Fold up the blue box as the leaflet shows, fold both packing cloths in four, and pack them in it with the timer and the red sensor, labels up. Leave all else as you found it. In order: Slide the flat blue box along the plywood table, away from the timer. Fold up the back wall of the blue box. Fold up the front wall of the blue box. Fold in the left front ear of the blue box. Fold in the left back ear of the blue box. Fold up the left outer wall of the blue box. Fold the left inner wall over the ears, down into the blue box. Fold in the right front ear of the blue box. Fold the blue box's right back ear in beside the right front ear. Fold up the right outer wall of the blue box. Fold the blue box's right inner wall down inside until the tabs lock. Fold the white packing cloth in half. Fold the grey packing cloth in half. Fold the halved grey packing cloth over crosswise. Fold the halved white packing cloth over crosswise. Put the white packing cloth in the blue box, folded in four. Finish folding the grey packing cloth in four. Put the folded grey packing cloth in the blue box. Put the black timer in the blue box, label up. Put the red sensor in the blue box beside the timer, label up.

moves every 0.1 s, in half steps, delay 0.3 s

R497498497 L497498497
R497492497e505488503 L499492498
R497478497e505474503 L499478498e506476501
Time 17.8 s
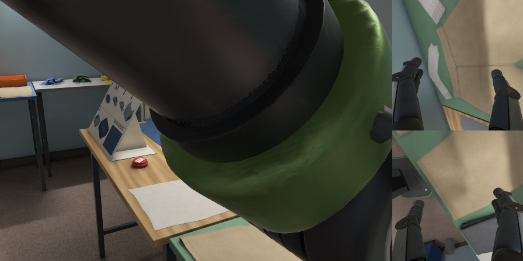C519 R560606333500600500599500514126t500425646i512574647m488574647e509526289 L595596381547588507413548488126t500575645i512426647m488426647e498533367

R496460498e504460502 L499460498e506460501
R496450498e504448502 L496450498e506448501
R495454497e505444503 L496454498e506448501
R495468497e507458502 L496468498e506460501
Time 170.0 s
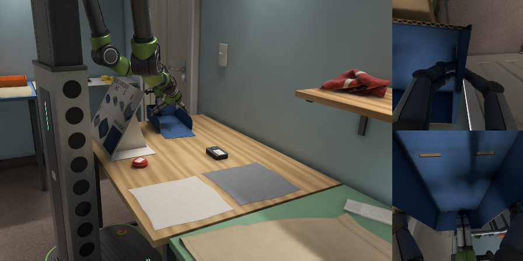C519 R464627673480588542409498459126t500399629i512601629m488596633e449545563 L447631709499600504467495594004t500512643i512491644m488491644e393547636

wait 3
L497496498
hold
hold
Ri500499501m500498501 Lt500483492i500512495m500512495
hold
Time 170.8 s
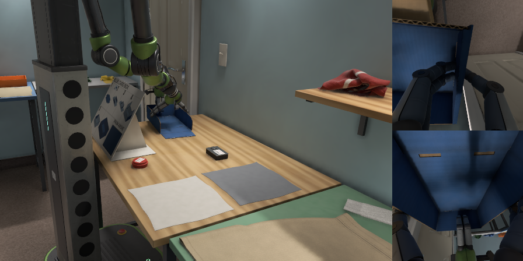C519 R464627673479588542409498459126t500399629i512601629m488596633e449545563 L447631709498600505467495594004t500512643i512491644m488491644e393547636

hold
R500494493i500497503
R499480492i500497502m500499501
R499470492t500501500i500499501
R500462490t500499499i500501499m500502499 L501496496
R512470471501500498500t500498498m500507495 L505494486
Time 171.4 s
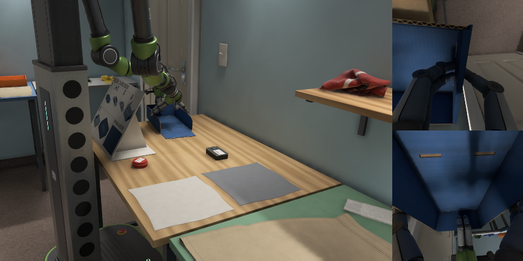C519 R464626673480588542409498460126t500400629i512603628m488595633e449546562 L447631709498600505467495594004t500511643i512491644m488491644e393547636

R525484451t500497498 L513494477
R534494436 L519494472t500482491
R538498431t500499499 L522496469501498498500
R541498430500502500500 L523498467
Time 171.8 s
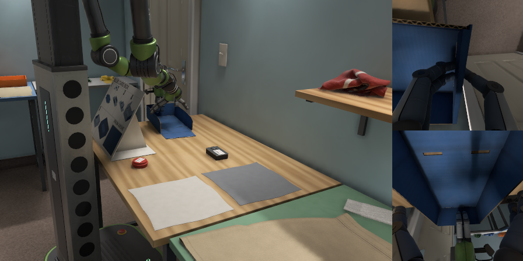C519 R465621670481588543409500460126t500399628i512602629m488599631e448547556 L447631708498600505466495594004t500511643i512491644m488491644e392548635

R541498430 L523498467500496500500
R540498432498502499500 L524498468
R538500431 L524498468500496500500
R538500431 L523500467
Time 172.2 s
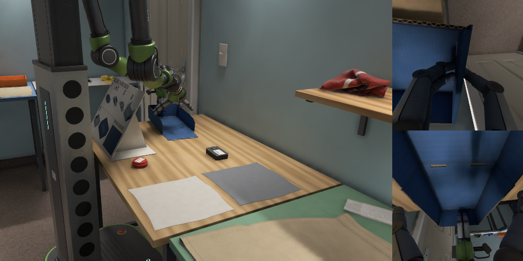C519 R472621659481588543408500460126t500398627i512602629m488601629e448549545 L451630703498600505466495594004t500511643i512491644m488491644e393548634

R538500431 L521500466
R540498432 L523498467500498500500
R540498432 L523498467
R540498432498502499500 L523498467500496500500
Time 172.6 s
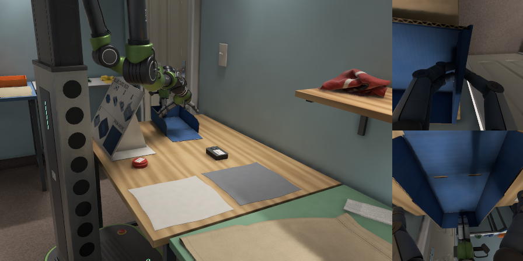C519 R479621646482589542408500461126t500398627i512602629m488601629e446549537 L456630697498600505464495593004t500511643i512491644m488491644e394547634

R538500431 L522500469
R540498432 L522502469
R536500434 L520502470500498500500
R525498454 L513502480
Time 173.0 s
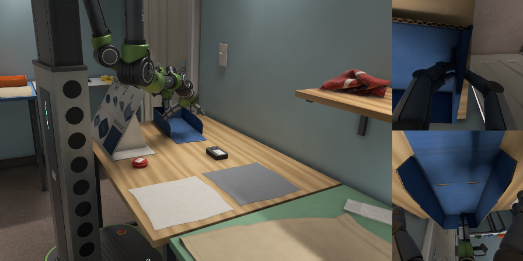C519 R486621635482589542408500461126t500398627i512602629m488601629e442549530 L459630692498600505462494592004t500511643i512491644m488491644e396547633

R512498474
L501500496
hold
hold
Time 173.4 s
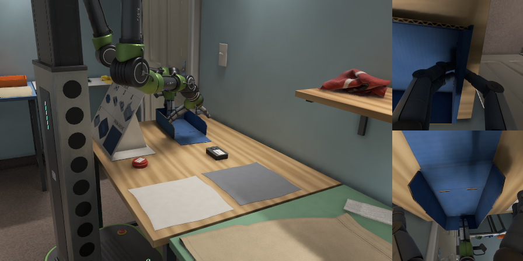C519 R491621626482589542408500461126t500398627i512602629m488601629e439549526 L462631688498600505462494592004t500511643i512491644m488491644e397547633

hold
R498500499
Lt500481490i500511496m500512496
hold
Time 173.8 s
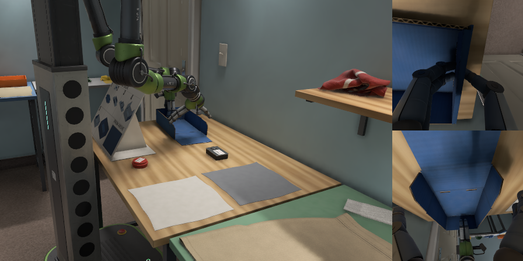C519 R491621626482589542408500461126t500398627i512602629m488601629e439549526 L462631688498600505462495592004t500511643i512491644m488491644e397547633

R498500499
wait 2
R496512499
R494526501
R496536502
R496538502
R497526500
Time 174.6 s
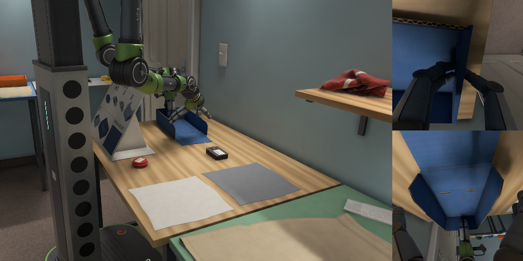C519 R491623626482589542408500461126t500398627i512602629m488601629e439549526 L462631688498600505462495592004t500511643i512490644m488490644e397547633

hold
hold
hold
hold
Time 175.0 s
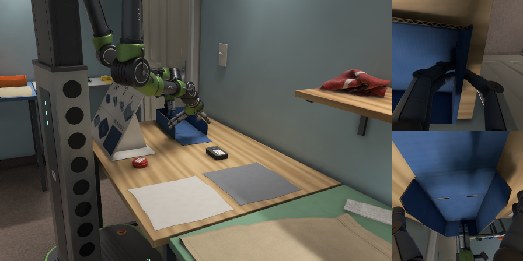C519 R491628626482589542408500461126t500398627i512602629m488601629e440549528 L462631688498600505462495592004t500511643i512490644m488490644e397547633

hold
Rt500501501i500499501m500500501
Rt500507506i500492506m500494505
Rt500517513i500482513m500483512
Rt500523515i500476515m500476515
Rt500521513i500479512m500479512
Ri500487507
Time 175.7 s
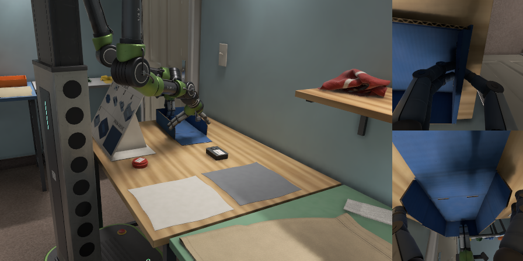C519 R491628626482589542408500461126t500404633i512595635m488595635e440549528 L462631688498600505462495592004t500511643i512490644m488490644e397547633

Rt500509504m500491504
Rt500506502m500493503
Rt500504502m500494503
Rm500494503
